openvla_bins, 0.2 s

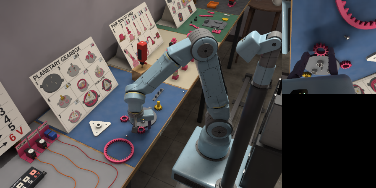R -22 154 1211, 1 78 63, -98 13 -14, 54. Base. Camera 900, -1 -78 -62

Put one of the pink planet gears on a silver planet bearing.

128 133 132 128 128 128 191 128 128 128
